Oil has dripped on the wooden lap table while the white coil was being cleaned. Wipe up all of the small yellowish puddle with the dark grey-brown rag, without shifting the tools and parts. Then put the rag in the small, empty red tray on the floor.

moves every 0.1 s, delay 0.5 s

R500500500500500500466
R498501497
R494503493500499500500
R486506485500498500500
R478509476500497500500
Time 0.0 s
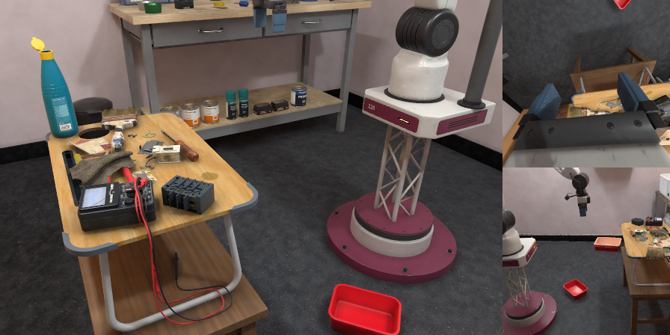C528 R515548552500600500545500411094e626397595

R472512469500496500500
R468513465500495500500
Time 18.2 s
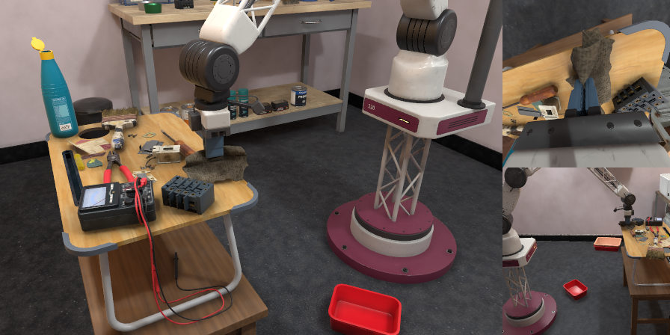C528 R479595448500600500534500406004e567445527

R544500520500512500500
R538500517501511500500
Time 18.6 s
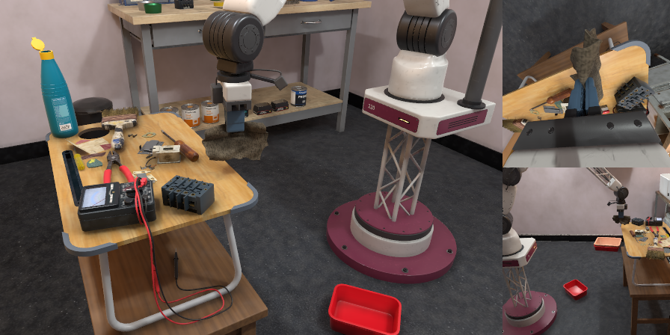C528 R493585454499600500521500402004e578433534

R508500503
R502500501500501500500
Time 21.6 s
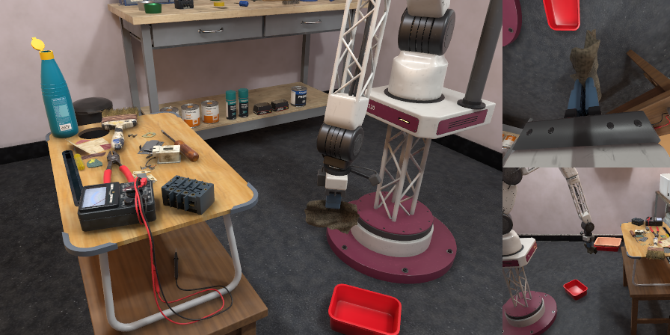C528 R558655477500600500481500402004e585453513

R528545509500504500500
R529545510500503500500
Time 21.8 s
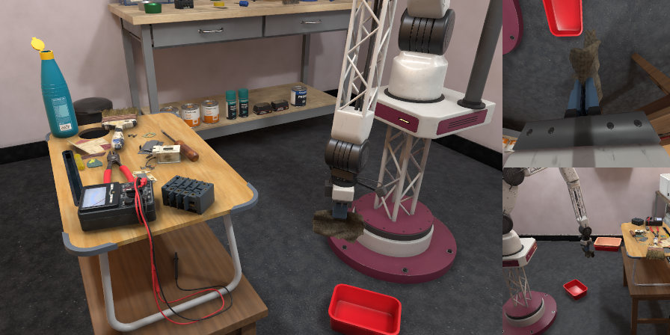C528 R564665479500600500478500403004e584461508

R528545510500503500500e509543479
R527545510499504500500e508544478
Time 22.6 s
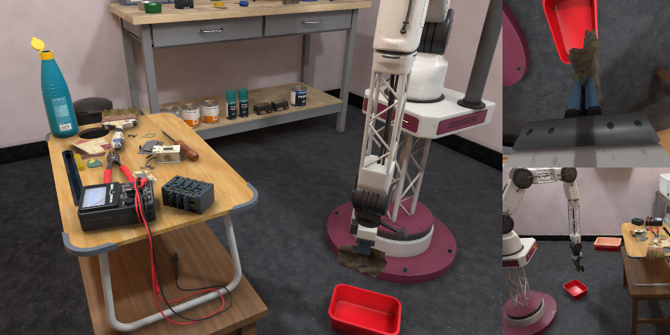C528 R589705488500600500467500406004e588496487

R504553501
R501553500
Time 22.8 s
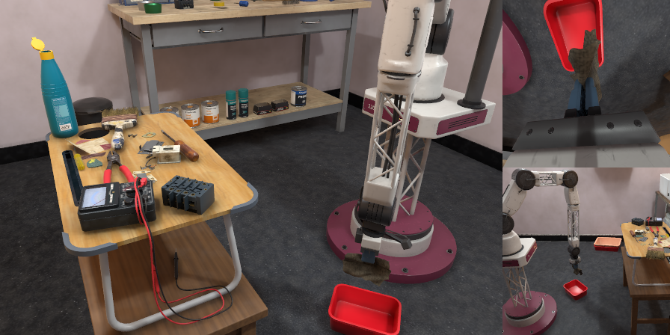C528 R594715489500600500463500407004e590506483

R500552500
R500550501
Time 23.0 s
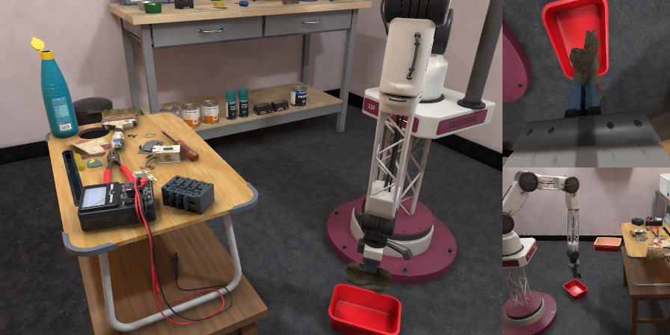C528 R597726490500600500463500407004e591518479

R500545501
R500539500
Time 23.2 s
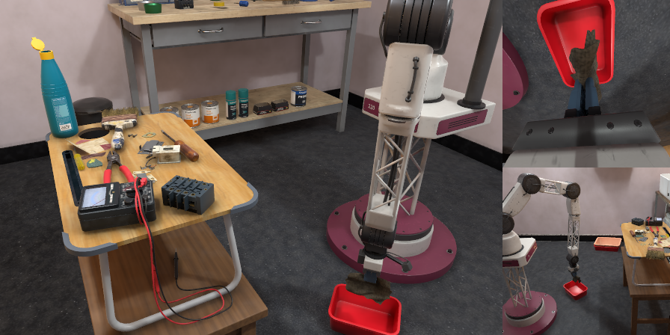C528 R598738491500600500463500407004e591529476

R500535500
R500532500
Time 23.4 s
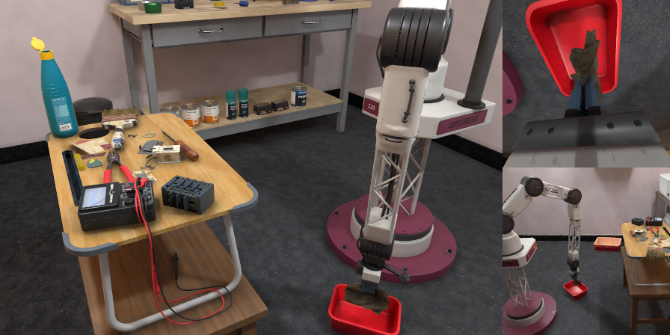C528 R599750491500600500463500407004e591541474

R500526500
R500517500
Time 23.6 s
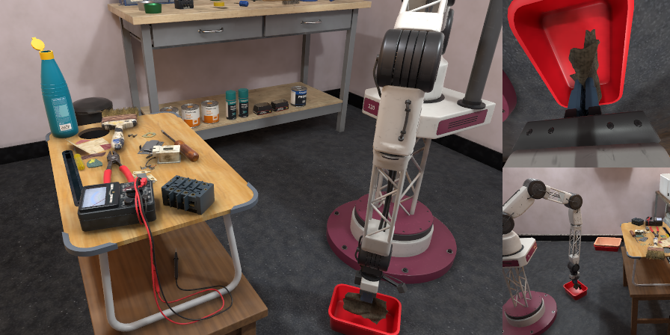C528 R599760491500600500463500407004e590552474

R500508500
hold
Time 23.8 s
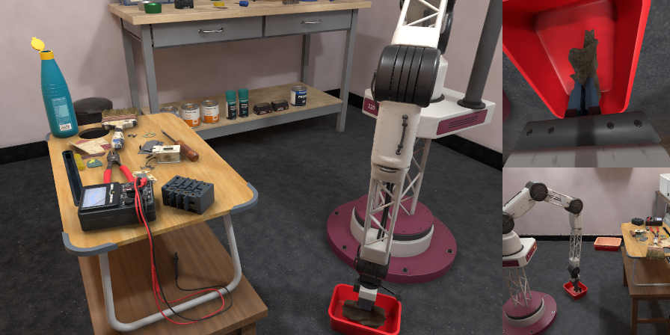C528 R599768491500600500463500407004e590561474

R500500499
hold
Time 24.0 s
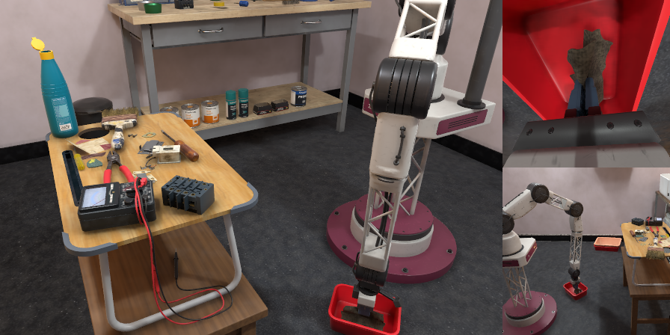C528 R599775491500600500463500407004e590569474

hold
hold
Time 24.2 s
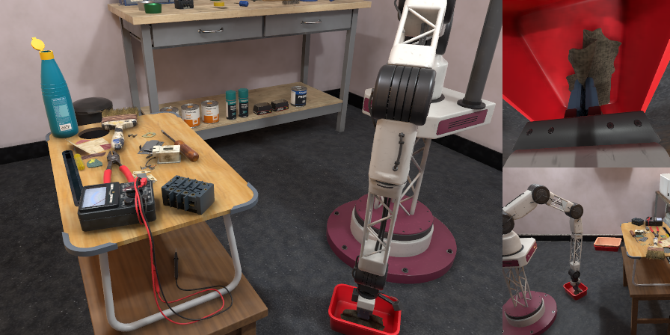C528 R599778491500600500463500407004e590573474

hold
R500500499
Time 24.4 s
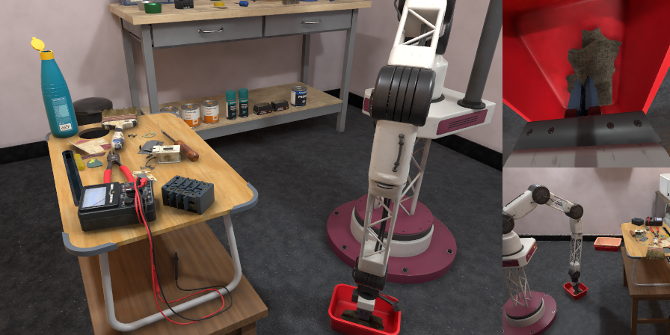C528 R599778491500600500463500407004e590573474

hold
hold
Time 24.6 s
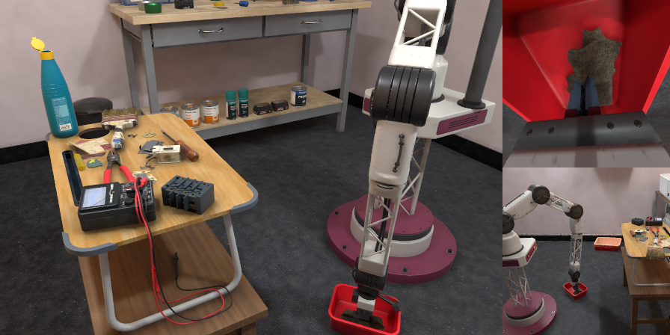C528 R599779491500600500463500407004e590573474

hold
hold
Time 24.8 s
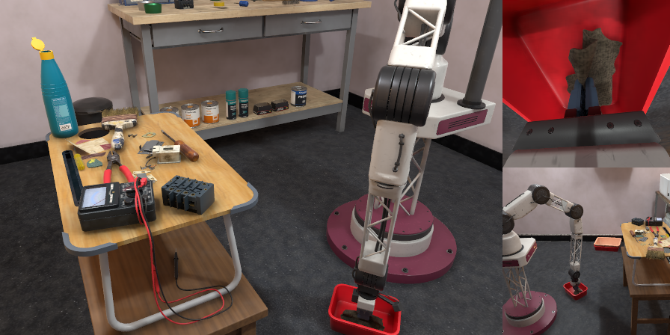C528 R599779491500600500463500407004e590573474

hold
R500500500500500500540
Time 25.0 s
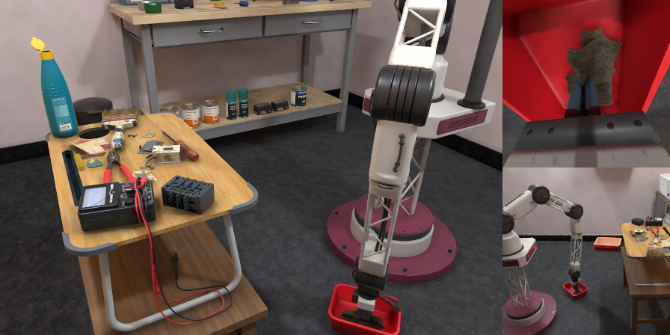C528 R599779491500600500463500407004e590573474

R500500500500500500540
R500500500500500500540
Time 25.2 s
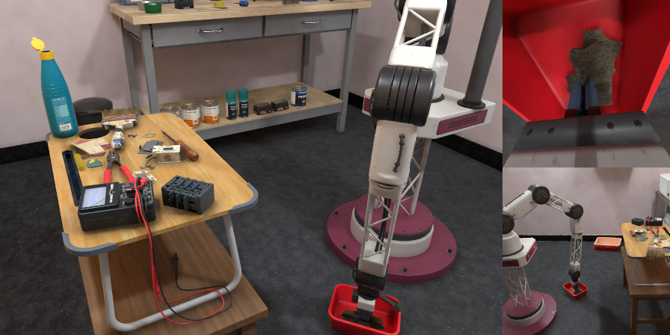C528 R599779491500600500463500407004e590573474

R500500500500500500540
R500500500500500500540
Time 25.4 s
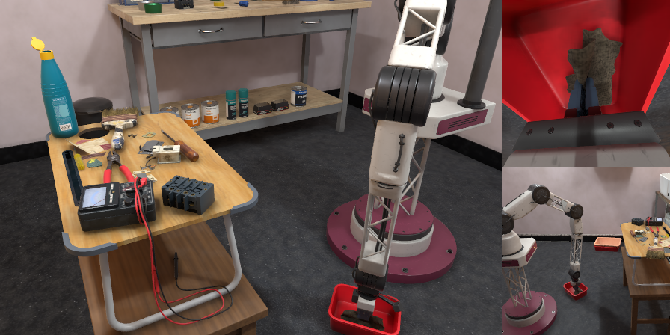C528 R599779491500600500463500407004e590573474

R500500500500500500540
R500500500500500500540
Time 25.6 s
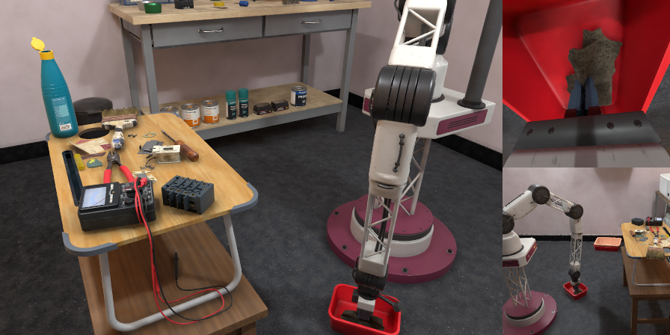C528 R599779491500600500463500407004e590573474

hold
hold
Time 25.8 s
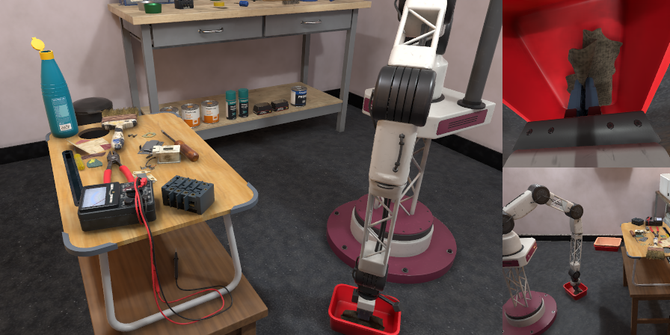C528 R599779491500600500463500407009e590573474

hold
R500499500
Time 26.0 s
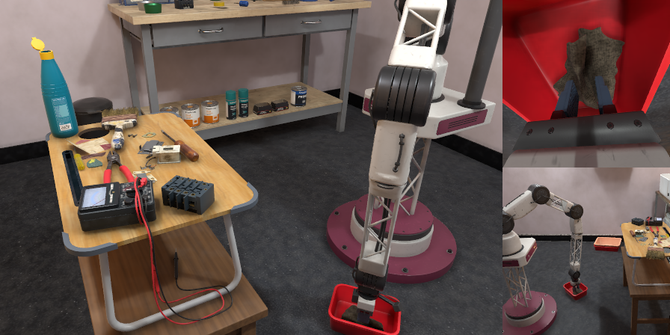C528 R599779491500600500463500407038e590573474

R500495500
R500490500
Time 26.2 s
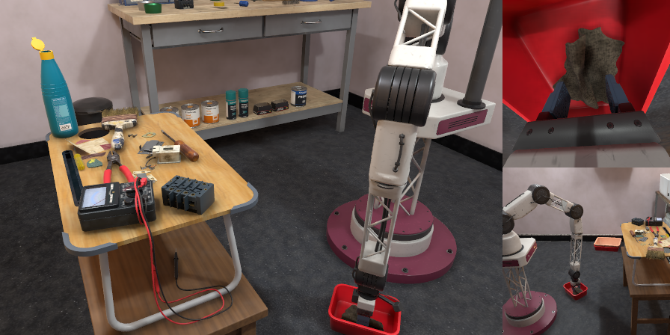C528 R599779491500600500463500407066e590573474

R500481500
R501471500
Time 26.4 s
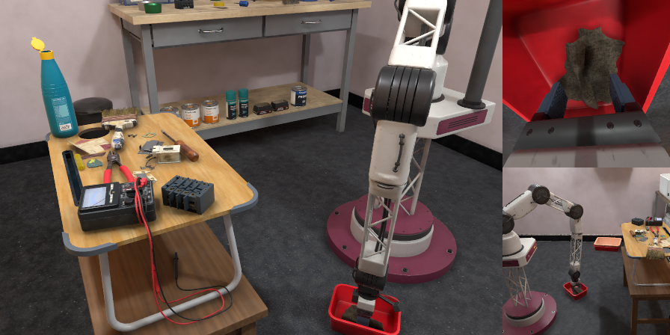C528 R599779491500600500463500407070e590573474

R500462500
R500456500
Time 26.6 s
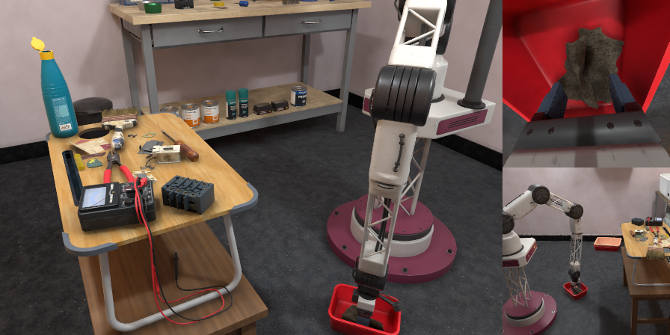C528 R599778491500600500463500407070e590573474

R500453500
R500454500
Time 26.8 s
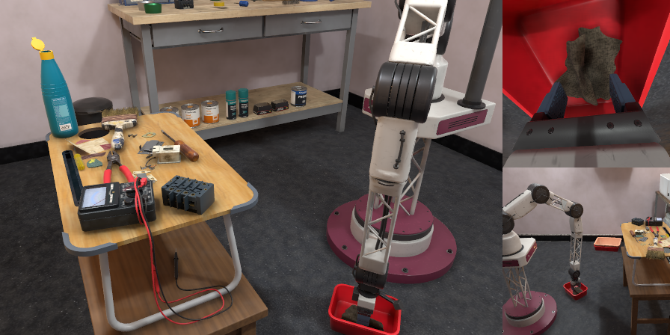C528 R599775490500600500463500407070e590571474

R500459501
R500465500
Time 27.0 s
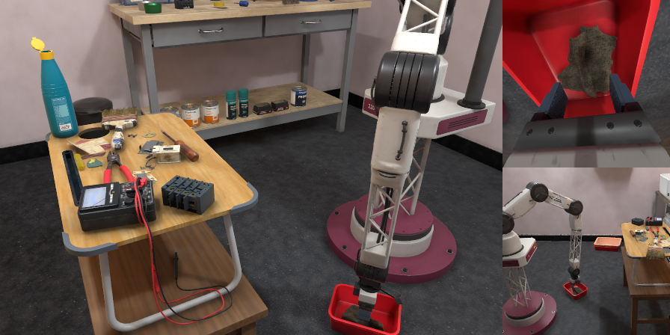C528 R599768490500600500463500407070e591565474

R500474500
R500484500
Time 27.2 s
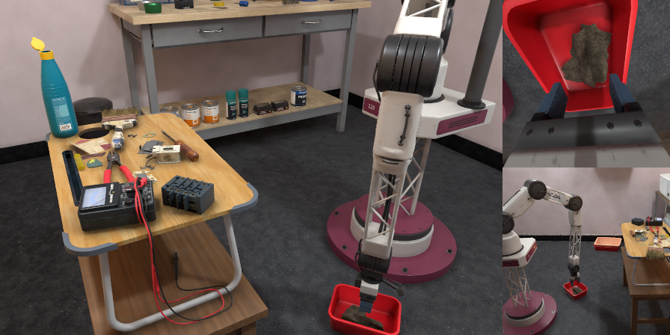C528 R599758490500600500463500407070e591556474

R500493500
R500498500
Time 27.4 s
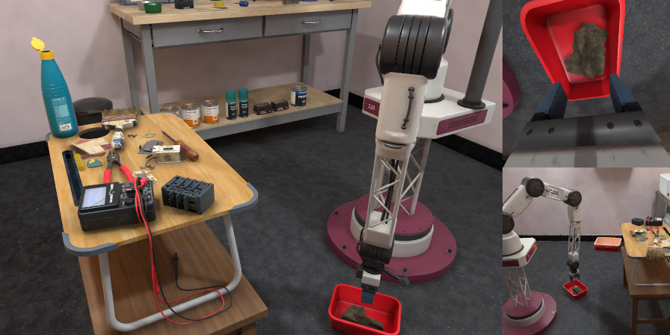C528 R599748490500600500463499407070e591545475

hold
hold
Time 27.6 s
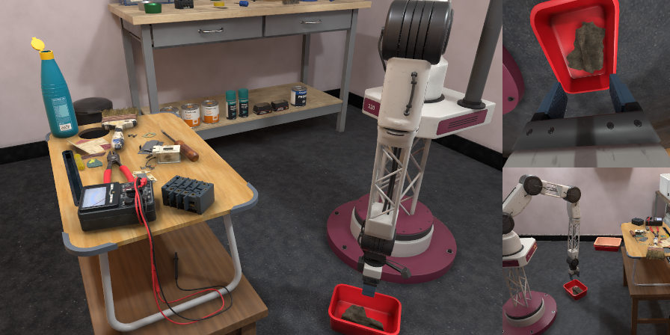C528 R599741491500600500463500407070e591537475

hold
hold
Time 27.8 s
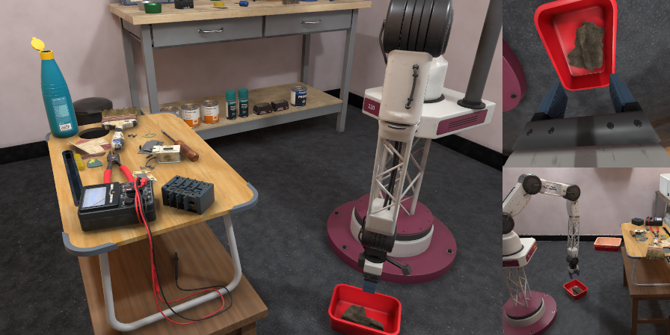C528 R599739491500600500463500407070e592533476

hold
hold
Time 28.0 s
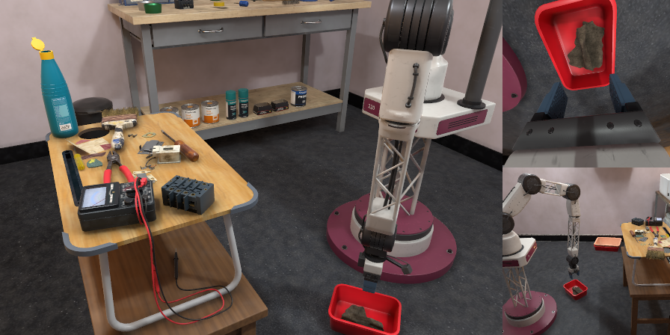C528 R599738491500600500463500407070e592533476

hold
hold
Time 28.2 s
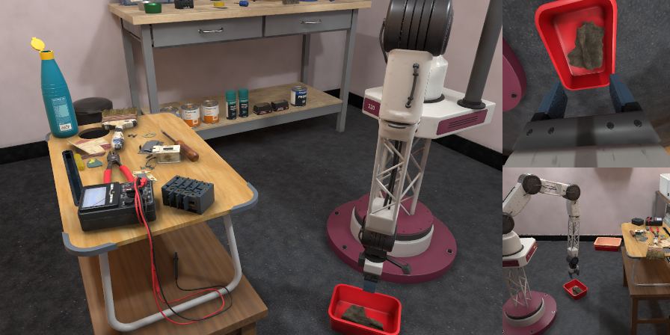C528 R599738491500600500463500407070e592533476

hold
hold
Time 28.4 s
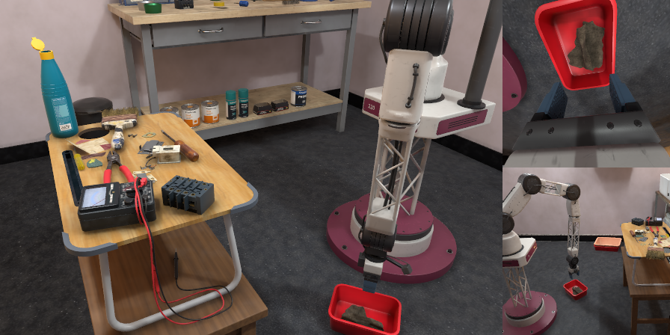C528 R599738491500600500463500407070e592533476

hold
hold
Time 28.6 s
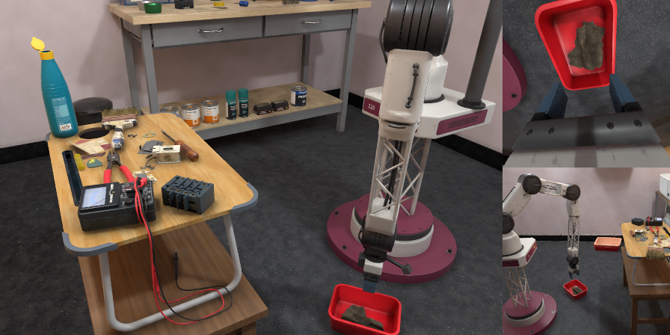C528 R599738491500600500463500407070e592533476

hold
hold
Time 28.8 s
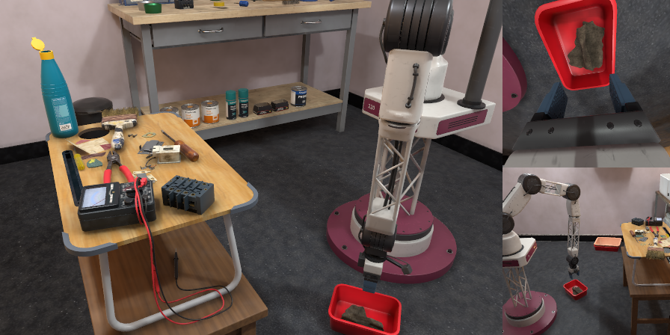C528 R599738491500600500463500407070e592533476

hold
hold
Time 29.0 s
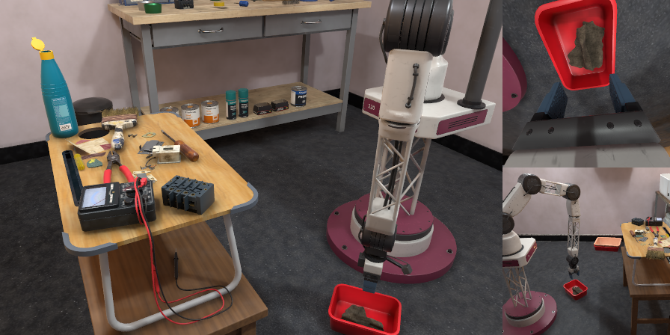C528 R599739491500600500463500407070e592533476

hold
hold
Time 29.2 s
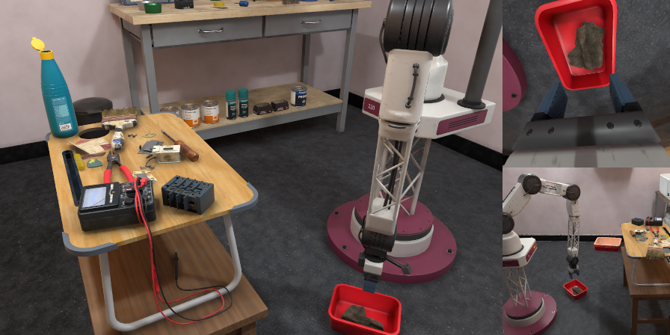C528 R599738491500600500463500407070e592533476

done
